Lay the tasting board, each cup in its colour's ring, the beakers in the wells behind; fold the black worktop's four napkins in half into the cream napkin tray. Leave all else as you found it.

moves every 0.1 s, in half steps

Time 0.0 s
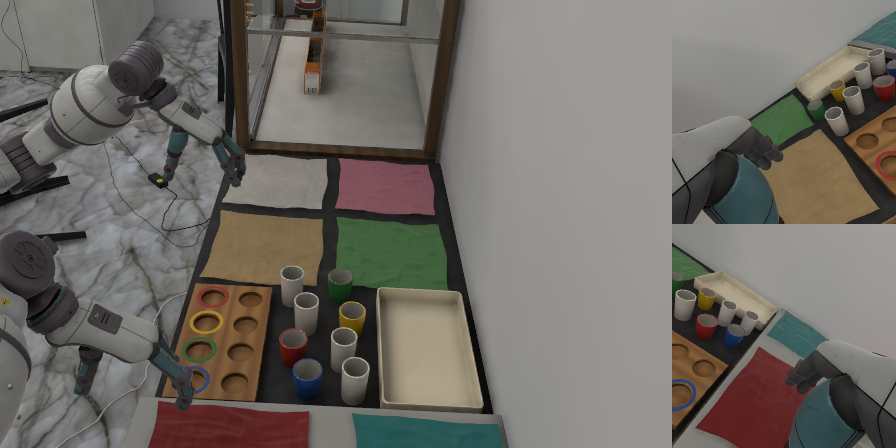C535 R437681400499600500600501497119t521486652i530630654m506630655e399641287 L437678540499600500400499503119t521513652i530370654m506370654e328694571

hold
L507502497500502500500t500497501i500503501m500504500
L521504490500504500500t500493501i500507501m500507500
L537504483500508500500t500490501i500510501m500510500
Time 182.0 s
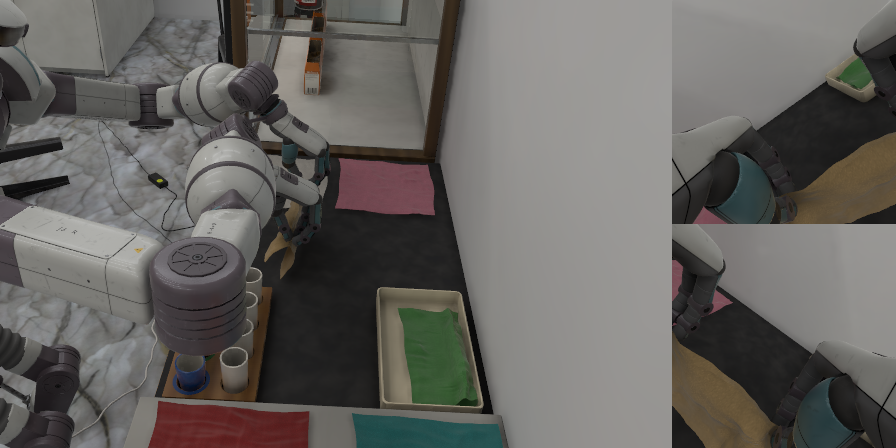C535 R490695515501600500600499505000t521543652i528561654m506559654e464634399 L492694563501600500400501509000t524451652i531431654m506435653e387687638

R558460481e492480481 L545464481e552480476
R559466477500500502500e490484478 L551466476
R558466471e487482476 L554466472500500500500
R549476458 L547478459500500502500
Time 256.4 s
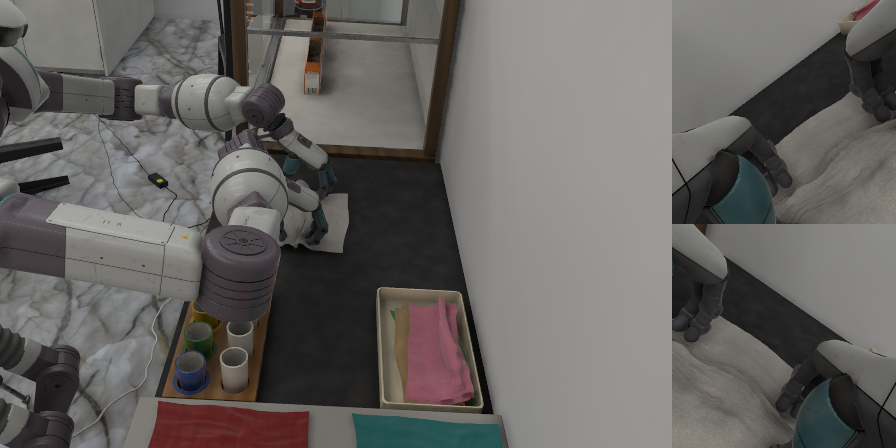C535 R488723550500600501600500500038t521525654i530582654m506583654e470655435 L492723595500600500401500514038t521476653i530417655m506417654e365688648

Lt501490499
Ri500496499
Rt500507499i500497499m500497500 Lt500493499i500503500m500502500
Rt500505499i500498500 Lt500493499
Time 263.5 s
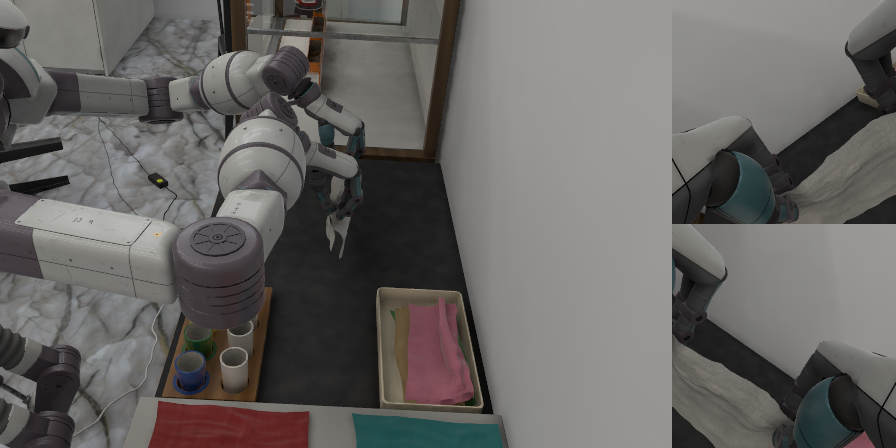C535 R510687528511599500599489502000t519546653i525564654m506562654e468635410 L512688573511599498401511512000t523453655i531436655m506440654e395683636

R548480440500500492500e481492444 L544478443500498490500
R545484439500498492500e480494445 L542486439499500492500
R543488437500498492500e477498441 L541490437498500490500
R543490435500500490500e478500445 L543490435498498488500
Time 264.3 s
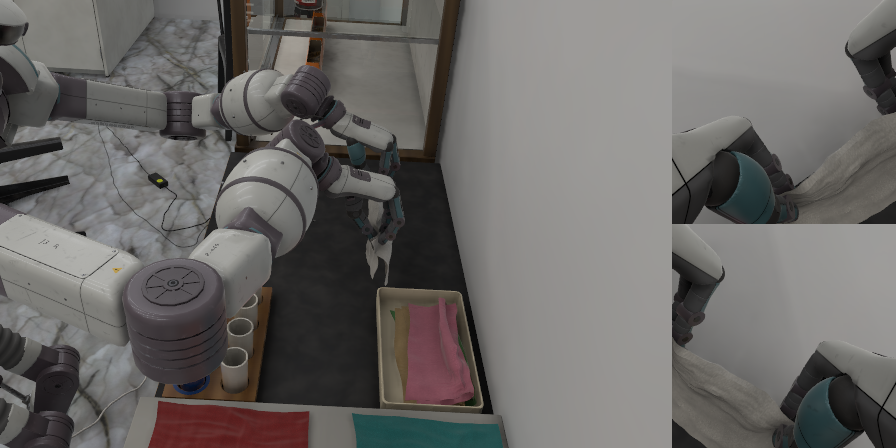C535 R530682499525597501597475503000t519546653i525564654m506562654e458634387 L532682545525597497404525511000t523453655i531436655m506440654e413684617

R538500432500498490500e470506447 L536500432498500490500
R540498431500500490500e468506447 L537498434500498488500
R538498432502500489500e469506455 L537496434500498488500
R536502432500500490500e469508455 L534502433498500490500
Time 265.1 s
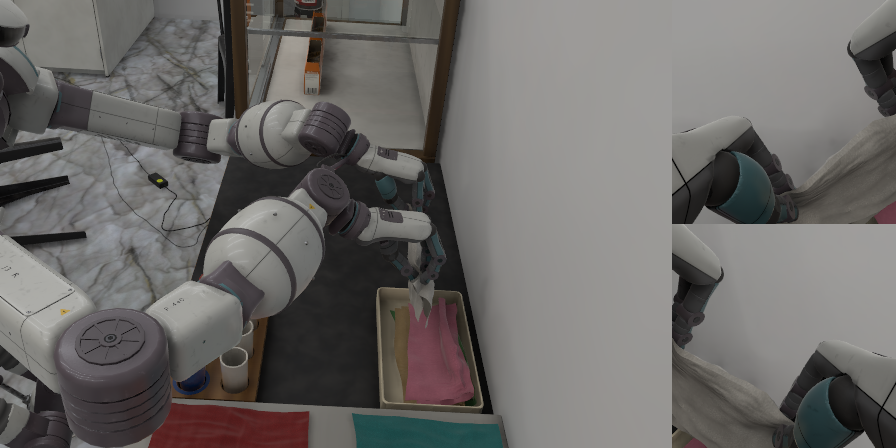C535 R547682470539592501592461504000t519545653i526564654m506562653e445637367 L549682516539592496408539509000t523453655i531436655m506440654e427686595

R538506432500500488500e471508467 L538504432500500488500
R540506433500500488500 L538506434498500490500
R538508434500500490500 L537510436498500490500
R538506440502500491500 L536506440500500490500
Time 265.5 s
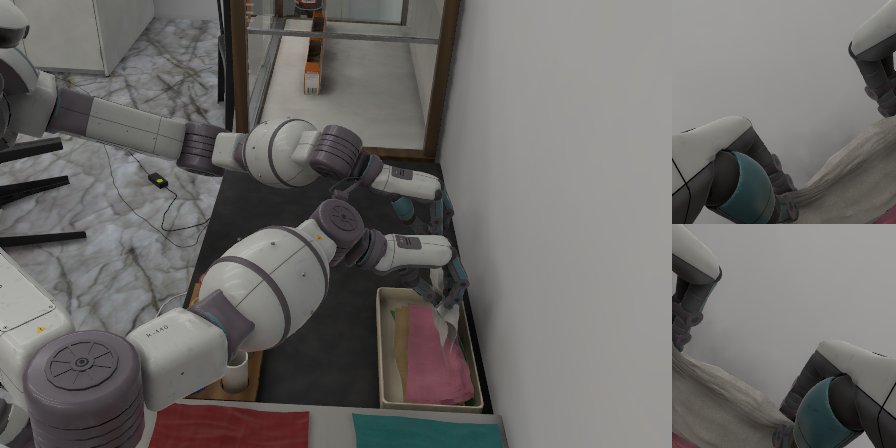C535 R556683456546589501589454504000t519545653i526564654m506562653e439639361 L557683501545589495411545509000t523453655i531436655m506440654e432687582

R532510445500500492500 L530508445500500490500e513500451
R528508454500500492500 L528508454498500490500e511498459
R523506461500500492500 L523508461499500492500
R518508468 L518508468499500494500
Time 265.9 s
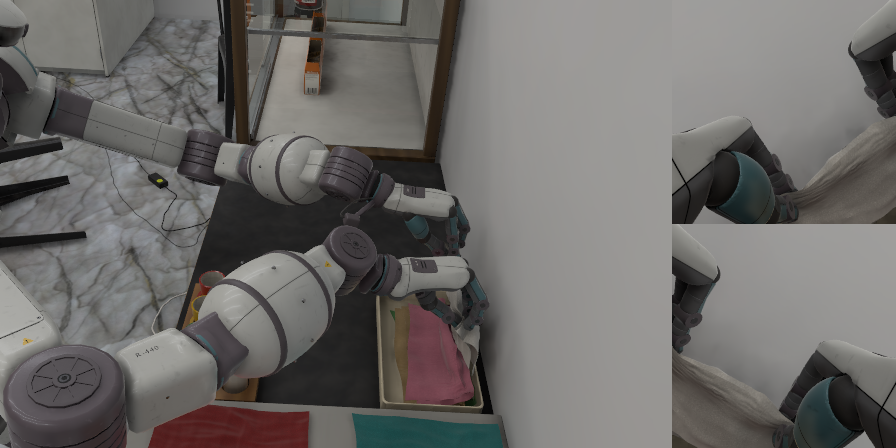C535 R562684445551586502586449504000t519545653i526564654m506562653e435640357 L563685491550586495414550509000t523453655i531436655m506440654e434687573

R515506473501500496500 L516506475499500494500
R512502479501500496500 L513504481
R508502486 L508502486
R503500493500500498500 L503500495500500498500
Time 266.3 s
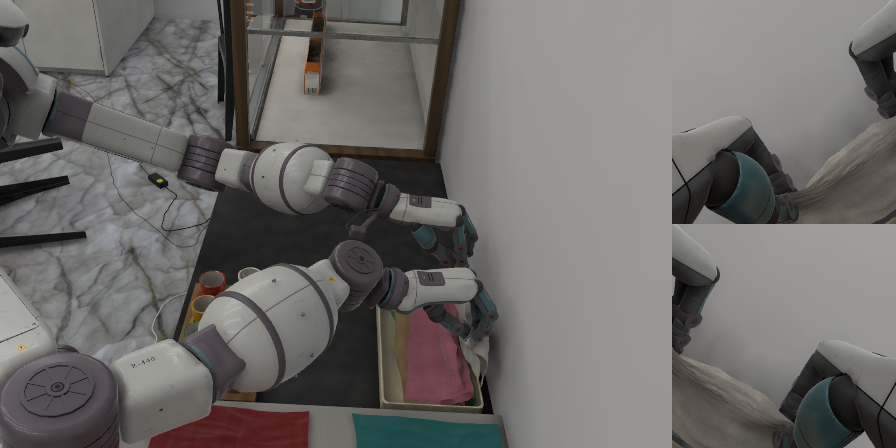C535 R565685441553585502585447504000t519545653i526564654m506562653e434642356 L566685486552585495415553508000t523453655i531436655m506440653e435687568

hold
L500500500
hold
hold
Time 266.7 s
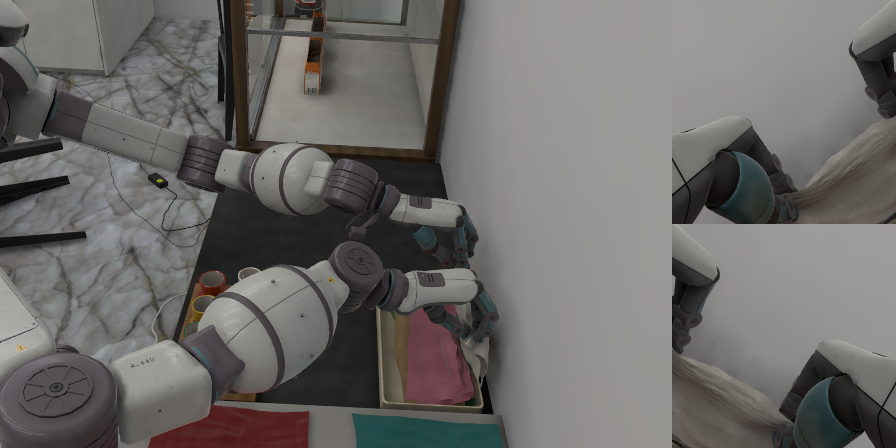C535 R565685441553585502585447504000t519545653i526564654m506562653e434642356 L566686486553585495416553508000t523453655i531436655m506440653e435687568

hold
hold
hold
hold
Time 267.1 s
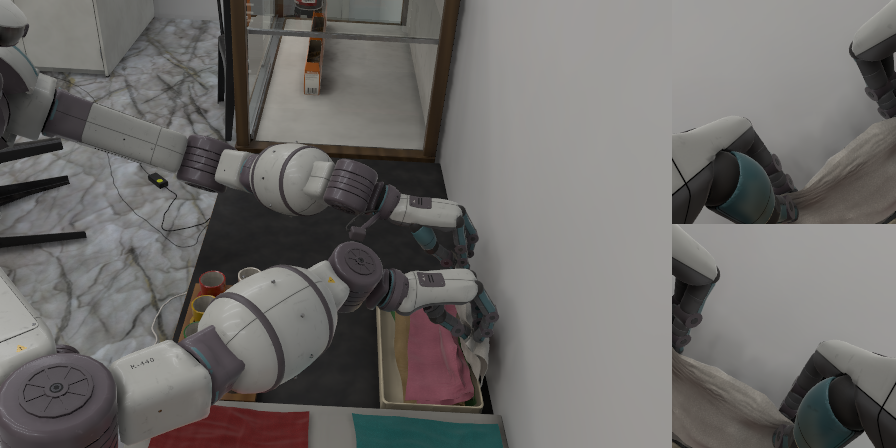C535 R565685441553585502585447504000t519545653i526564654m506562653e434642356 L566686486553585495416553508000t523453655i531436655m506440653e435687568

hold
hold
hold
R498504500 L496504501
R494510501 L494510501
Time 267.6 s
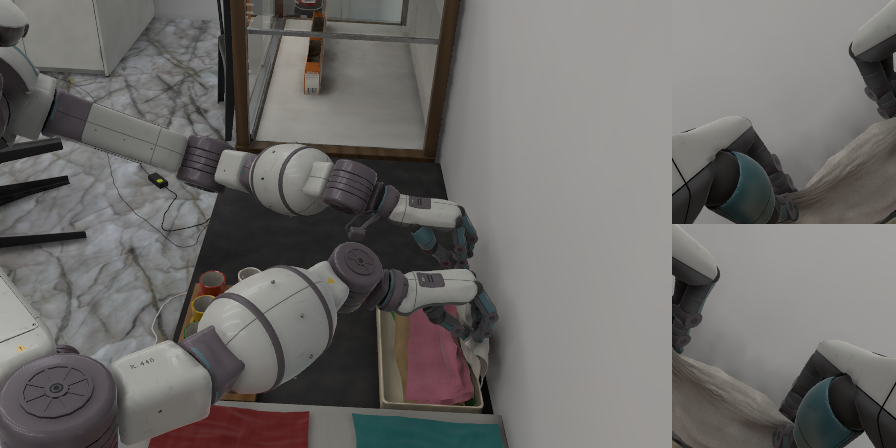C535 R565686441553585502585447504000t519545653i526564654m506562653e434642356 L566686486553585495416553508000t523453655i531436655m506440653e435687568

R490514500500500502500e495496495 L490514502500500502500
R488516500 L488516500
R484518501500500502500 L484520501500500502500
R480526500499500504500 L482524501501500504500
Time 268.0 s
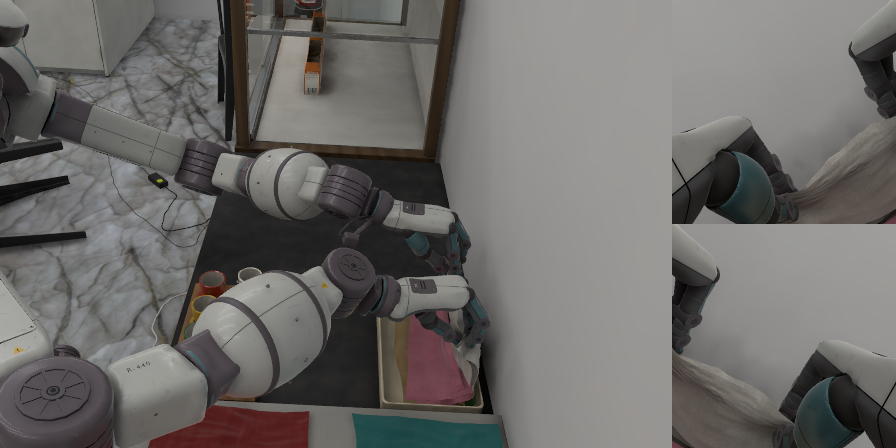C535 R562690441552586502585448504000t519545653i526564654m506562653e433642355 L563690486552585495415552508000t523453655i531436655m506440653e433690569

R478526500499500506500 L478526500501500506500e492510512
R476526500500500508500 L476528500501500508500
R474526501500500510500 L474526501500500510500
R472526501500500512500 L472526501500500512500
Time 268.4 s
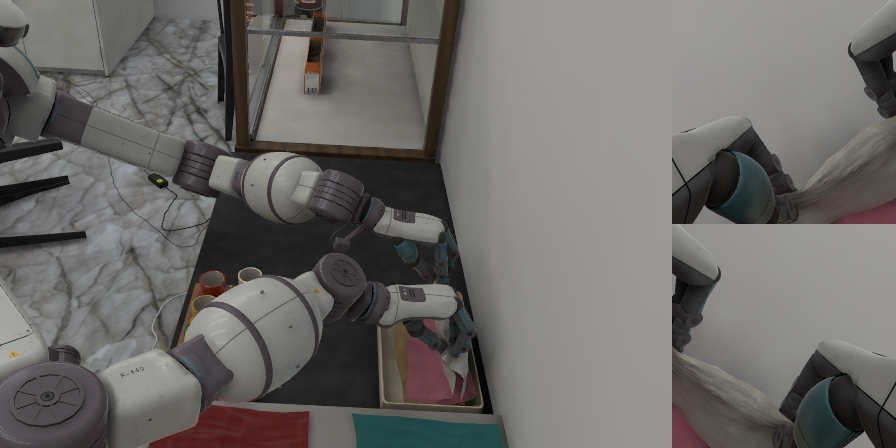C535 R556696441546589502589454504000t519545653i526564654m506562653e431643354 L557696486546588495412547509000t523453655i531436655m506440654e432693571

R472526501500500512500 L472526501500500512500
R474524501498500513500 L474524501502500512500
R478520500499500514500 L478520500503500514500
R480518500499498514500 L480518500503500516500
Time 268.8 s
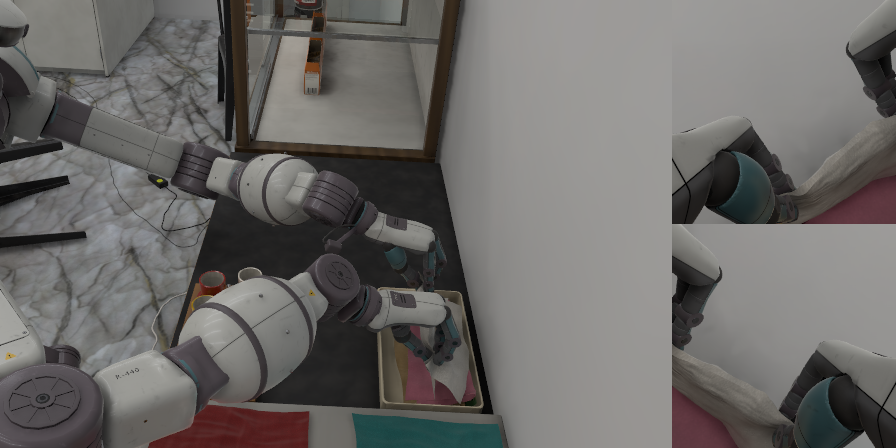C535 R550701441538593501593462504000t519545653i526564654m506562653e430643353 L551701487538592496408538509000t523453655i531436655m506440654e430694572

R482518499499498514500e502488502 L482518499501500516500
R484520499499500514500 L484518501501500514500
R486518501501500514500 L486520501501500514500
R486520501501500514500 L486520501501500514500
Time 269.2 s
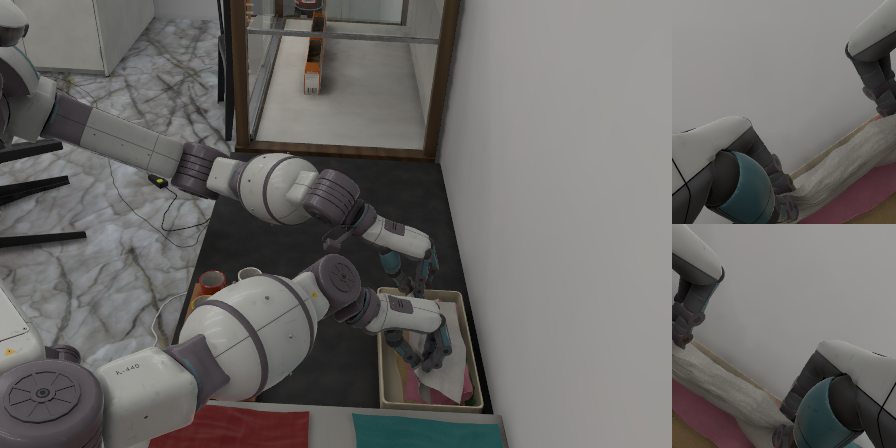C535 R546705441528596501596472505000t519545653i526564654m506562654e431641353 L547705487528596497405528509000t523453655i531436655m506440654e431694571

R488518500499500514500 L488520500503500514500e506490499
R488520500499500514500 L488518500503500516500
R490518500499500514500 L490518502501500514500
R492518500498500513500 L490518500500500512500
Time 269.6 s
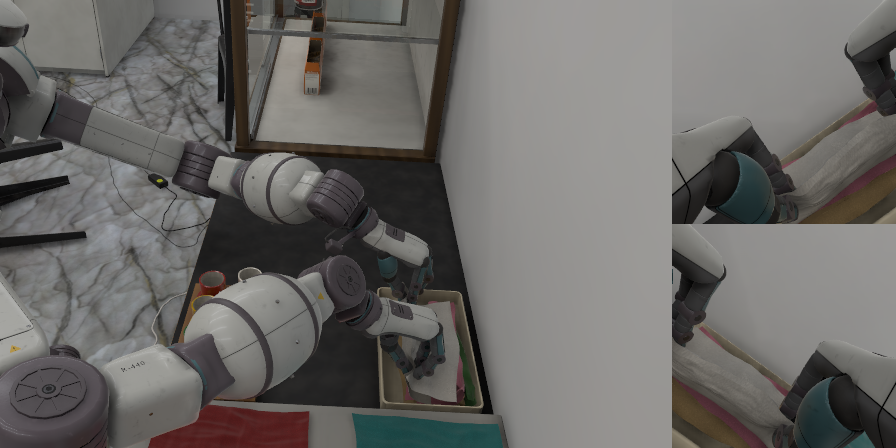C535 R544709441519598501598481505000t519545653i525564654m506562654e432641354 L545709487519598498402519510000t523453655i531436655m506440654e432693570

R492514501500500512500 L492516500502500512500
R494514499500500510500 L494512499502500510500
R496510499500500508500 L494512501501500508500
R496510501499500506500 L496510501501500508500
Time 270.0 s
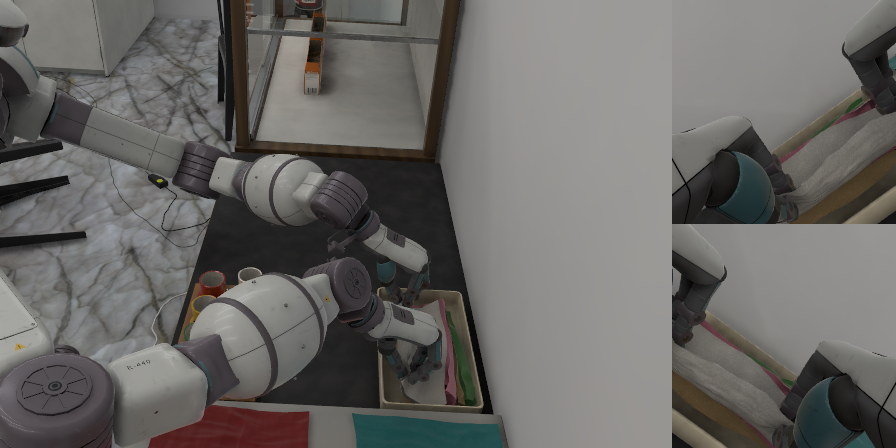C535 R542712441511599500599489505000t519546653i525564654m506562654e433641355 L543712487512599499401512510000t523452655i531436655m506440654e432692569

R496506501499500504500 L498506500
R498506500501500504500 L498504500501500504500
hold
R500500500
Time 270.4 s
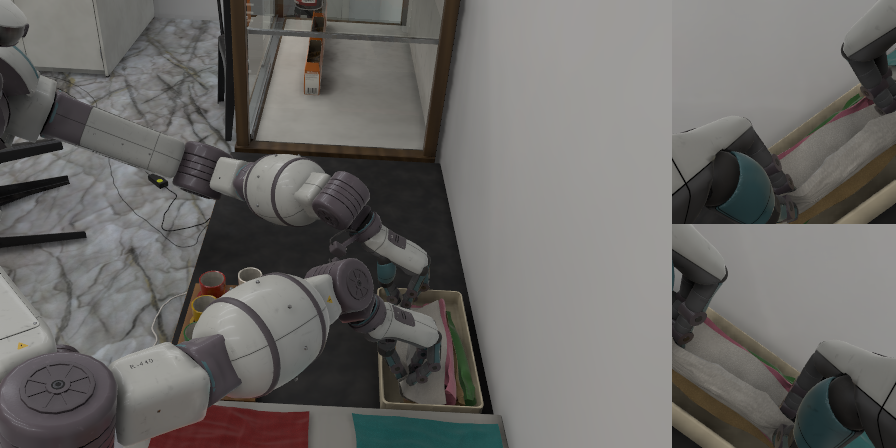C535 R541713441509600500600491505000t519546653i525564654m506562654e434641355 L542713487509600499401509510000t523452655i531436655m506440654e432692568

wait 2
R502500500 L502502502
R504502499500500498500 L504504501500500498500
R506506499499500496500 L506506501499500496500
R508508499499500494500 L508508500499500494500
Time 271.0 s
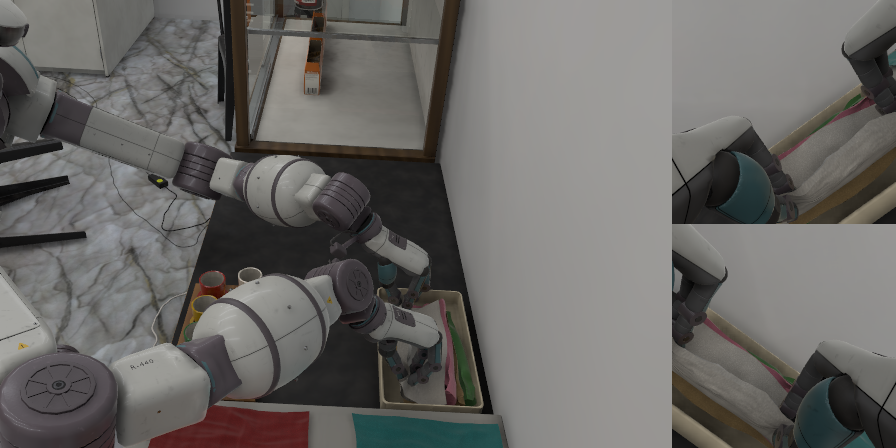C535 R542713441510599500599490505000t519546653i525564654m506562654e434641356 L543714487510599499401510510000t523452655i531436655m506440654e432693568

R510506498501500494500 L510506500499500494500
R512506500501500494500 L510506500499500494500
R512506500 L512506500499500494500
R512506500501500494500e502496502 L512506500499500494500
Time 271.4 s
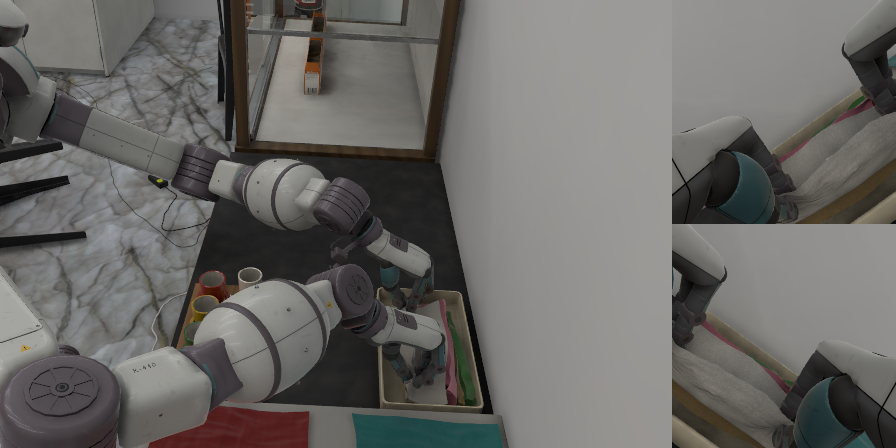C535 R545715441514599500599486505000t519546653i525564654m506562654e434643356 L546715487515599498402515510000t523452655i531436655m506440654e431694568

R512504498501500494500e502496502 L512504500501500494500
R512504498499500494500 L512502500501500494500
R514502499499500494500 L514502499499498494500
R512504500501500494500 L514504501499498496500
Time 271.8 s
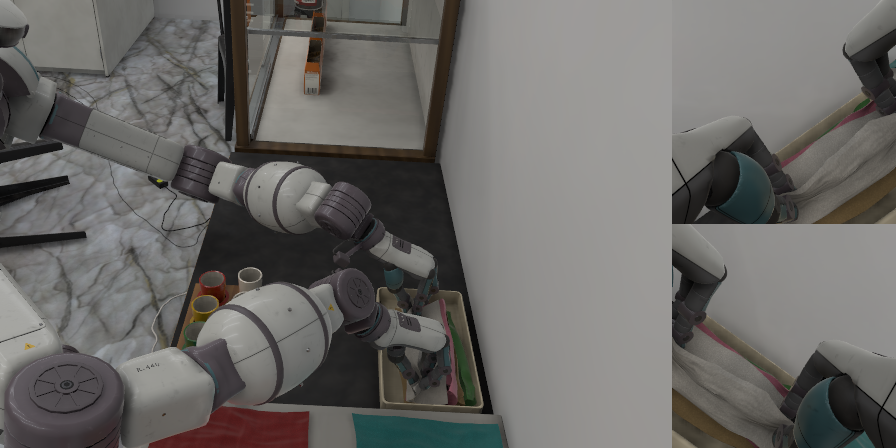C535 R548715441518598500598482505000t519545653i525564654m506562654e435642357 L549715487519598498402519509000t523453655i531436655m506440654e431694568

R510504500 L510504500499500496500
R508504499500500498500 L508500500
R504500499500500498500
hold
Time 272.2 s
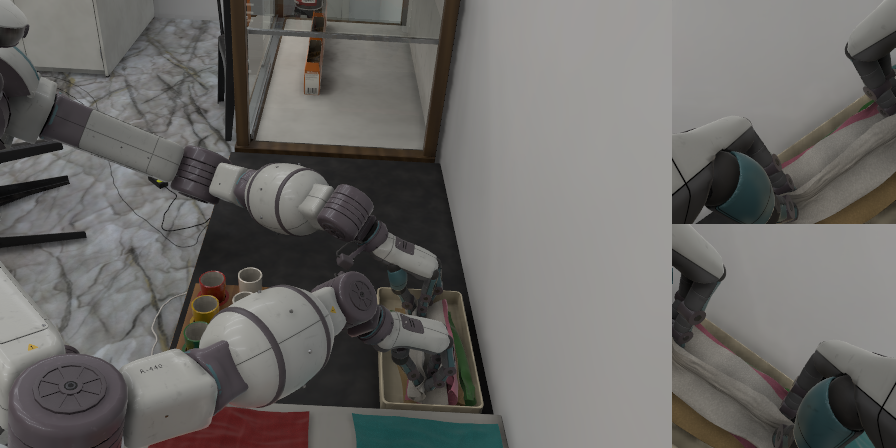C535 R549716441520598500598480505000t519545653i525564654m506562654e435643357 L551716487520598498403520509000t523452655i531436655m506440654e431694567

R500500500
hold
R502500500 L502502500
R508500500 L508502499
R514500499 L514500499
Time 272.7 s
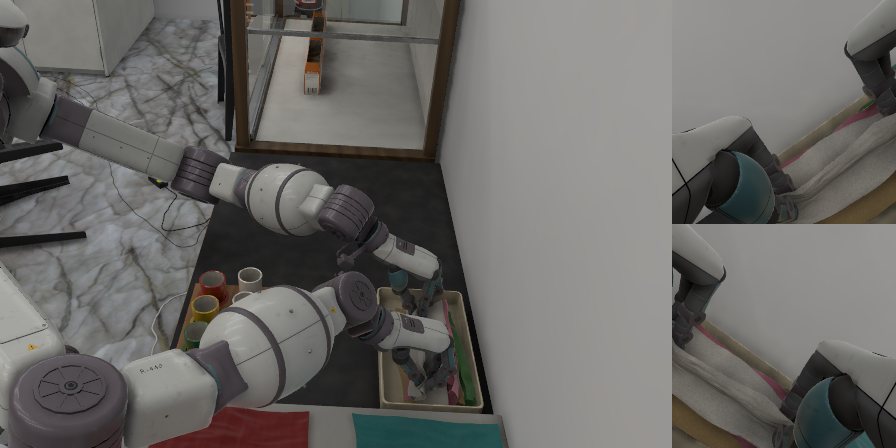C535 R550716441521598500598479505000t519545653i525564654m506562654e435643357 L551716487520598498403520509000t523453655i531436655m506440654e432694567

R522500498 L520500500
R526500499 L524500500500500498500
R526498499500500498500 L526498499e509484492
R524496500501500496500 L527496501501500496500
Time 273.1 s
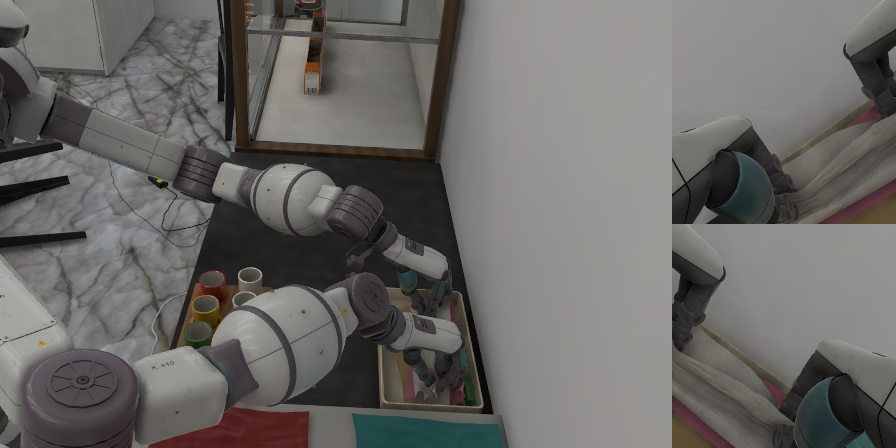C535 R555716441521598500598479505000t519545653i525564654m506562654e438644360 L556716486521598498403521509000t523453655i531436655m506440654e433692564

R524492500501500494500 L525492501501500494500
R522492500501500494500 L520492500499500494500
R518492499501500494500 L518492499499500494500
R512494498 L514496499
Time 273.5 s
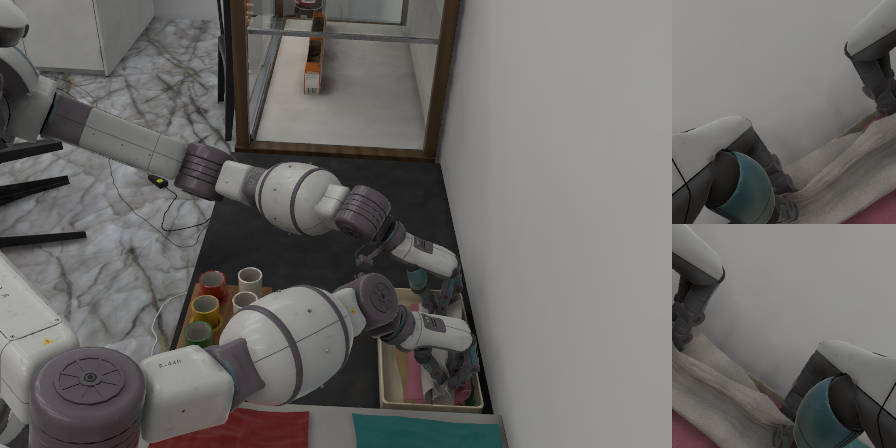C535 R560714441524597501597476505000t519545653i525564654m506562654e439644361 L561715487524597498403524509000t523453655i531436655m506440654e435690563

R506498499500500498500 L508498499499500496500
L502498500500500498500
R500500500
hold
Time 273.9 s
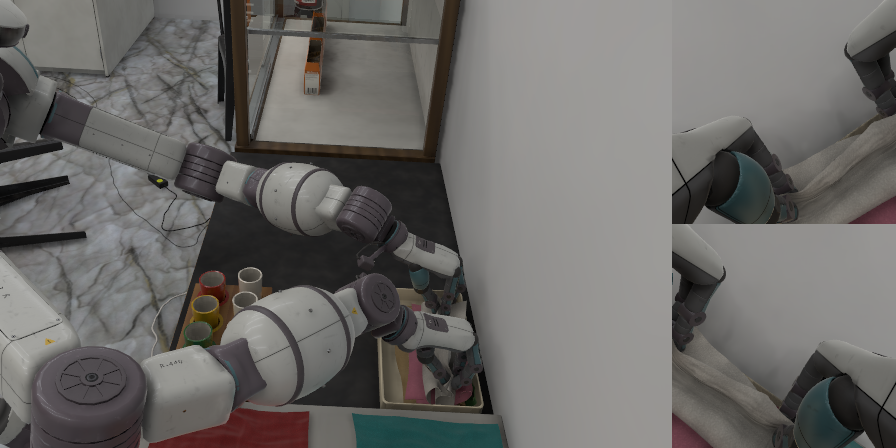C535 R561714441526597501597474505000t519545653i525564654m506562654e439645361 L562714486526597498404526509000t523453655i531436655m506440654e435690562

hold
R502494500500500498500 L502494500500500498500
R504486499499500496500 L504486501499500496500
R506476499501500494500 L506478501499500494500
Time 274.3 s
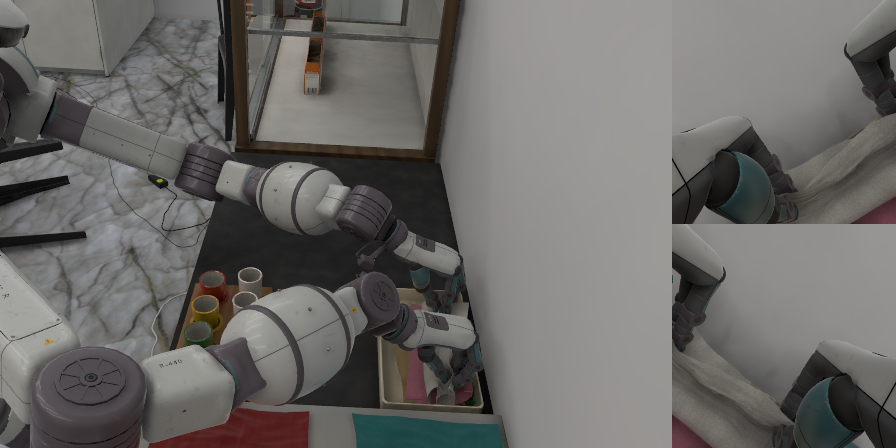C535 R561712441527596501596473505000t519545653i525564654m506562654e439644361 L563713486527596497404527509000t523453655i531436655m506440654e435689563

R508470499501500494500e500488498 L508472500499500494500
R510464498501500494500 L508464500501500494500
R510458500500500492500 L508456500500500492500
R506454499500500490500 L506452499498500490500e504486509
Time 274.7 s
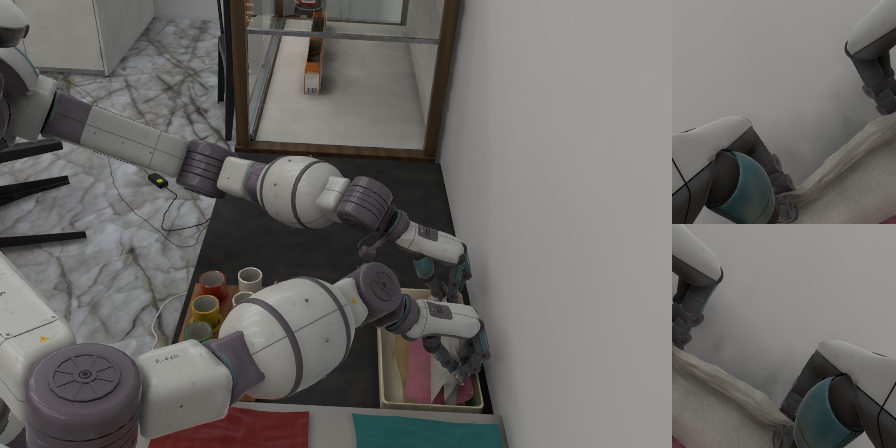C535 R563705441532595501595468504000t519545653i525564654m506562654e438642360 L564705486532595497406532509000t523453655i531436655m506440654e436688563

R502452500500500488500 L502450500498500488500
R500450500500500488500 L500450502500500488500
R498450500500500490500 L500452500500500488500
R500450500502500489500 L500450500498500488500
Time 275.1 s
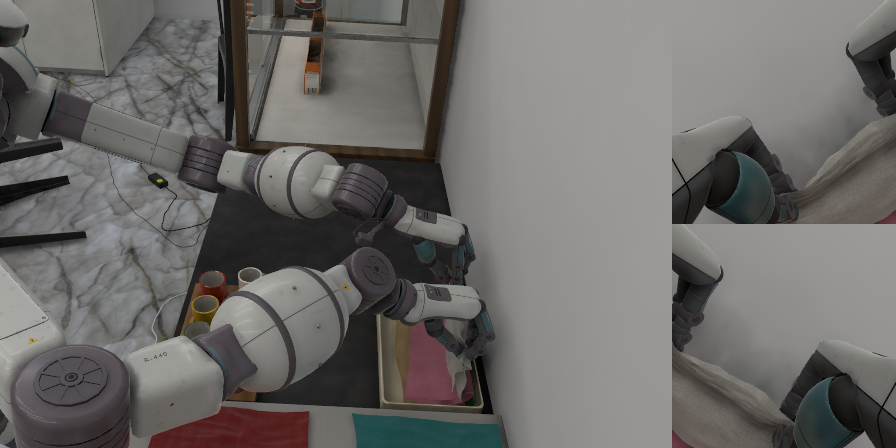C535 R564694441540592501592460504000t519545653i526564654m506562654e436641358 L565694486540592496409540509000t523453655i531436655m506440654e436686565

R498452500502500489500e490486490 L498452500498500490500
R488458500500500490500 L488458502499500492500
R476466500500500492500 L476466502500500492500
R465482500 L466484502e490512524
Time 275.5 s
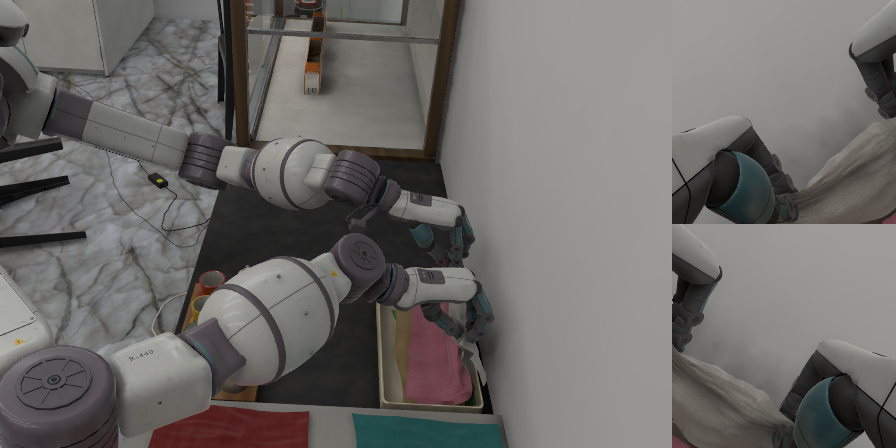C535 R563686441546589502589454504000t519545653i526564654m506562654e433639355 L564686486545589495411546509000t523453655i531436655m506440654e436686568

R461496499500500498500 L461498499500500498500e490514522
R465504500 L465506500
R472506501 L472506501
R480506500 L480504502
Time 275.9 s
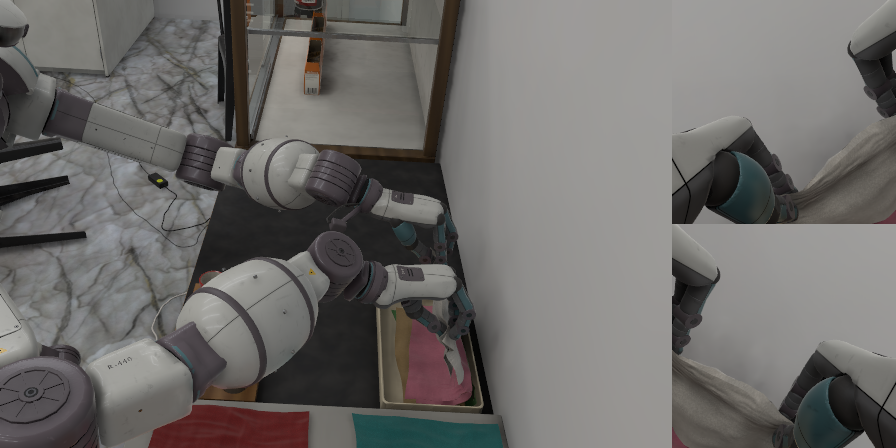C535 R554685441547588502588453504000t519545653i526564654m506562654e430639352 L555685486547588495412548509000t523453655i531436655m506440654e433689572

R486504501 L486502501
R494502499
L498500500
R500500500
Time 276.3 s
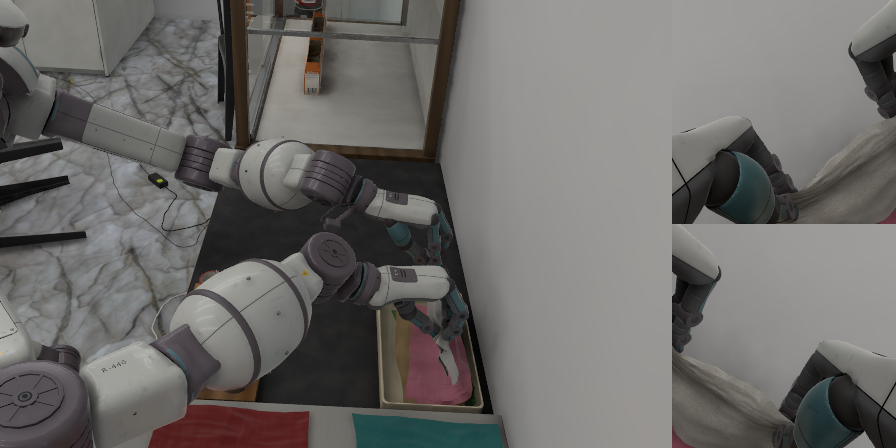C535 R552685441547588502588453504000t519545653i526564654m506562654e429640351 L554685486547588495412547509000t523453655i531436655m506440654e433690573

hold
hold
hold
R500508500 L500508500
R500516500 L500516500
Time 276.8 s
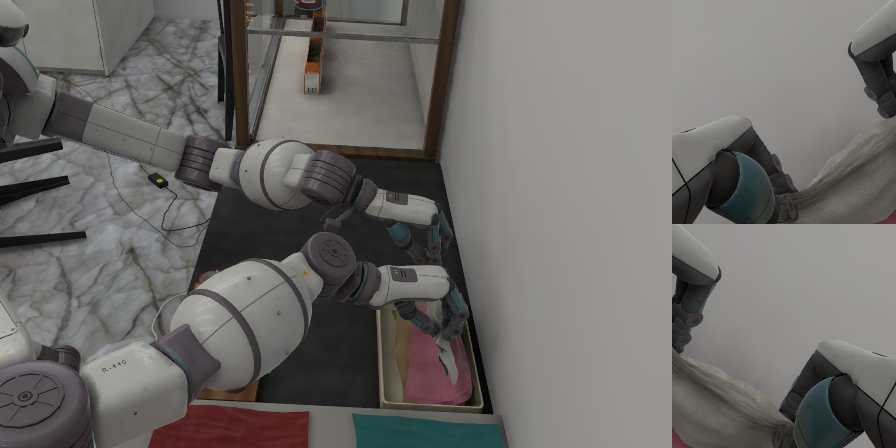C535 R552686441547588502588453504000t519545653i526564654m506562654e429640351 L553686487547588495412547509000t523453655i531436655m506440654e432690573

R500524500 L502524500
R502526500500500502500 L502526500500500502500
R502530500e502502502 L500530500
R502530500 L500530500
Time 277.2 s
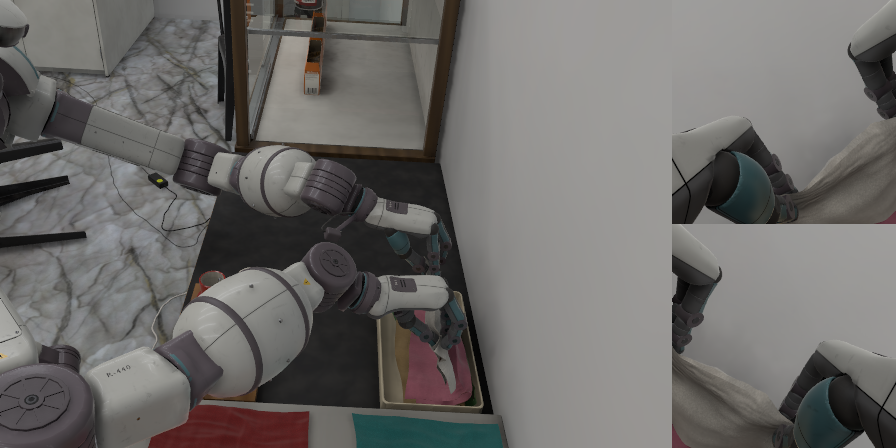C535 R553691441546589502589454504000t519545653i526564654m506562654e429641352 L554691486546589496412546509000t523453655i531436655m506440654e431693572

R500530500 L502532502e494510503
R500532500500500502500 L500530502e494508503
R498530500 L498530502500500502500
R496528501499500504500 L496530499501500504500
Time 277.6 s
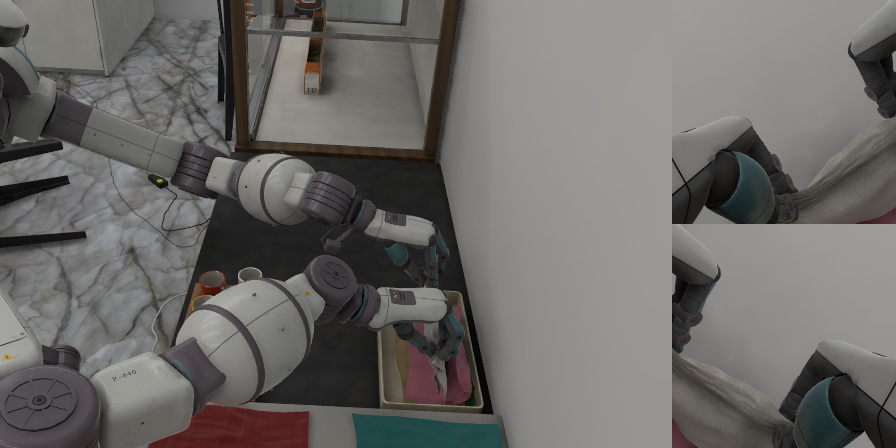C535 R553698441546589502589454504000t519545653i526564654m506562654e430643352 L554698487546589496412546509000t523453655i531436655m506440654e430695573

R492530500499500506500 L492530500501500506500
R490528500500500508500 L490528500501500508500
R488526500500500510500 L488526500500500510500
R488524500500500510500 L488526500500500510500
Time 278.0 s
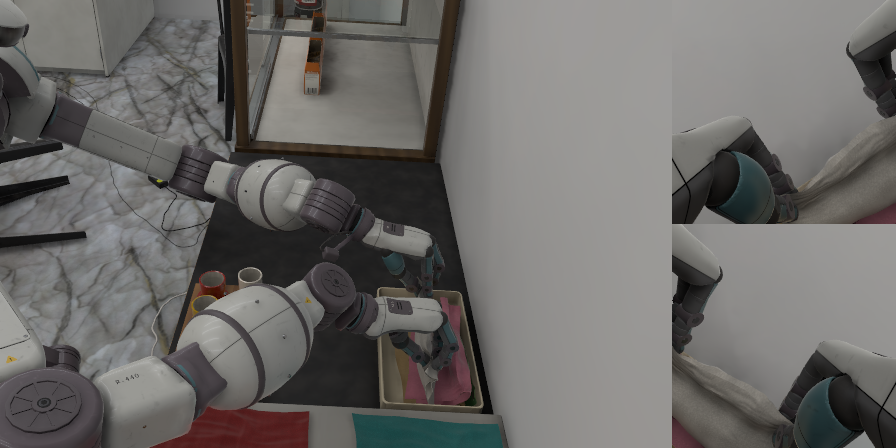C535 R550704441540592501591460504000t519545653i526564654m506562654e430644353 L551704487541591496409541509000t523453655i531436655m506440654e429697572

R486524501500500510500 L486526501500500510500
R486524501500500510500 L486524501502500510500
R488522500500500510500 L488520500502500512500e502494502
R487520498498500511500 L488520500502500512500
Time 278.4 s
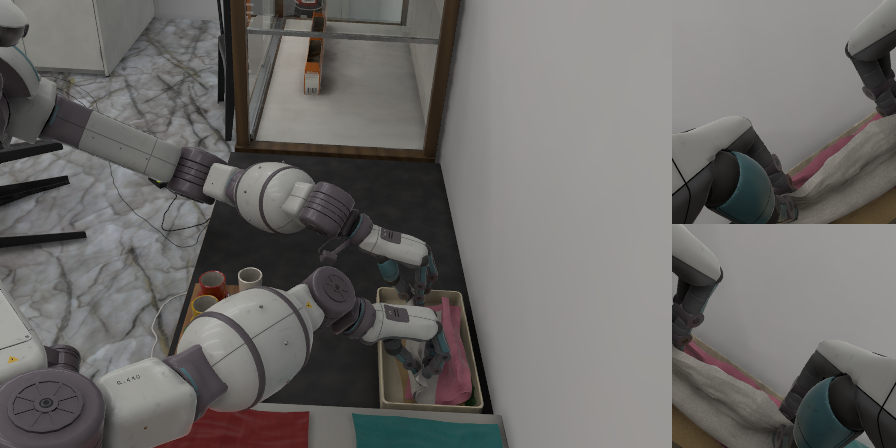C535 R547709441533594501594467504000t519545653i525564654m506562654e430645353 L548709487533594497406534509000t523453655i531436655m506440654e428697572

R487520498498500511500 L488518500500500510500
R488518500500500510500 L488520500500500510500
R490516500500500510500e505492503 L490516502502500510500
R492514500500500510500 L490514500502500510500
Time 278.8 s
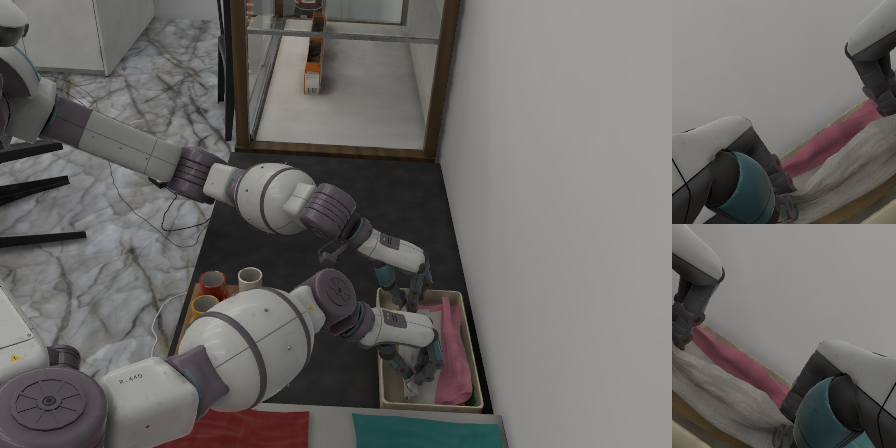C535 R544713441526597501596474504000t519545653i525564654m506562654e431644353 L545713487526596497404527510000t523453655i531436655m506440654e428698572

R494510499 L492510501
R494508499501500504500 L496508501501500504500
hold
L500502500500500502500
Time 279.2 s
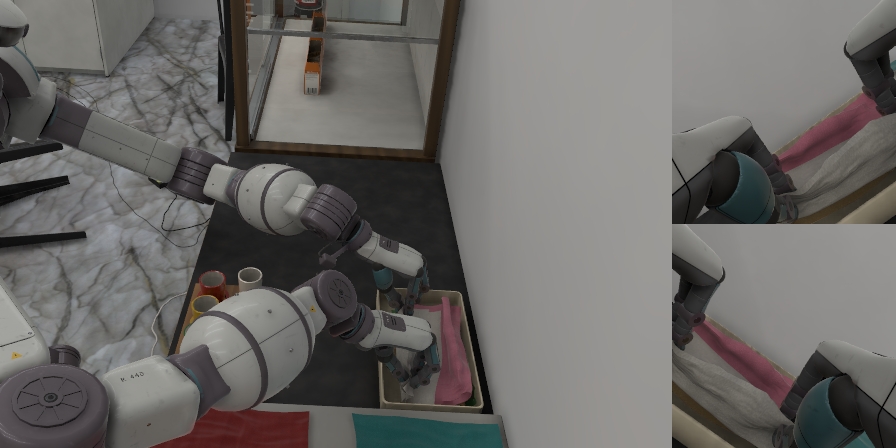C535 R543715441523597501597477504000t519545653i525564654m506562654e431644353 L544715487523597498403523510000t523452655i531436655m506440654e428698571

hold
hold
R504496499500498498500 L502494502500498498500
R508490500499498496500 L504490501499498496500
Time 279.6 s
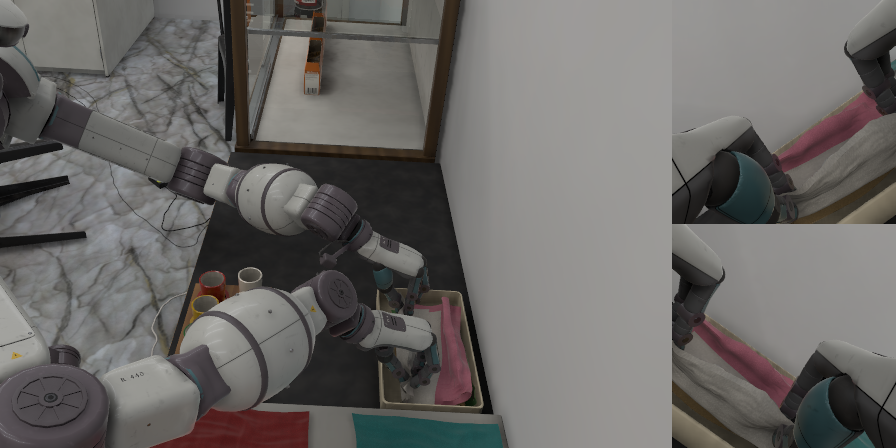C535 R543715441523597501597477505000t519545653i525564654m506562654e431644353 L544715487523597498403523509000t523453655i531436655m506440654e429698571

R512484500501498494500 L506486499499498494500
R514482499500498492500 L508484500500498492500
R516480497500496490500 L508480500500496490500
R516480499500496490500 L510480500500496490500
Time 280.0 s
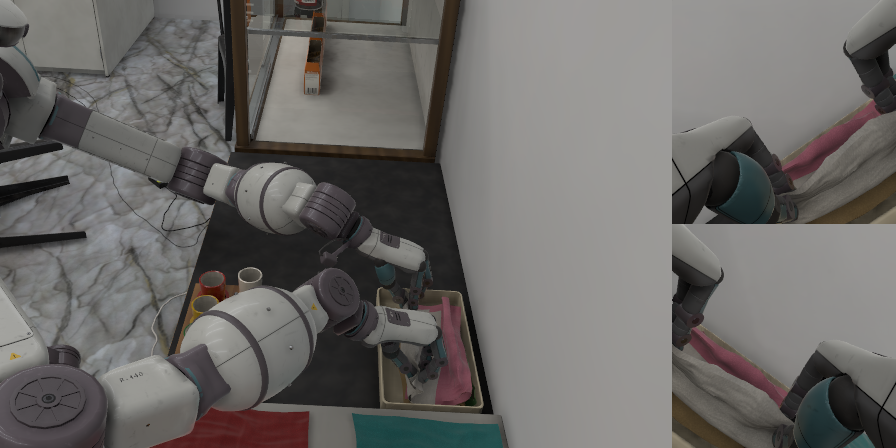C535 R546711441529596502596471507000t519545653i526564654m506562654e431644353 L546711487529596498404529507000t523453655i531436655m506440654e429698571

R516480499500496490500 L512480498500496490500
R516482499502496489500 L512480500498496488500
R518482499502496489500 L514478499498494488500e504494499
R522480498500496492500 L518478499500494490500
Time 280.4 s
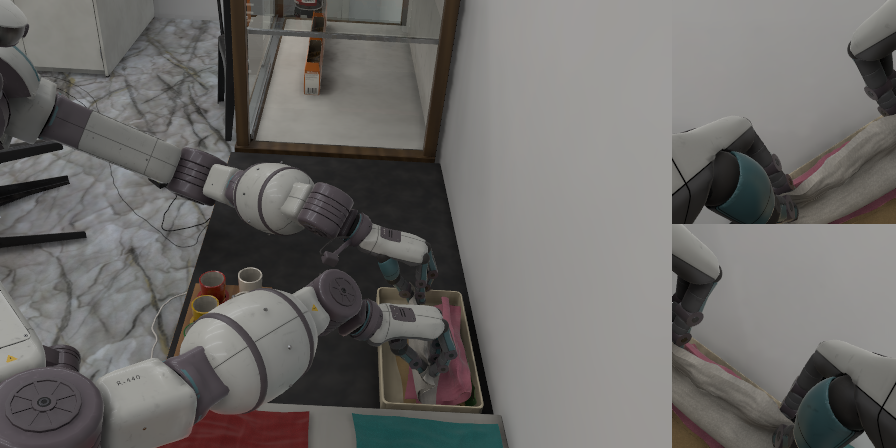C535 R550707441536593503593464509000t519545653i526564654m506562654e430644353 L549707487536593498407536503000t523453655i531436655m506440654e429697571

R526480499500494492500 L520478498500494492500
R526482499501494494500 L518482499501494494500
R522486498501496494500 L514486499501496494500
R518488499501496494500e505492503 L510490500
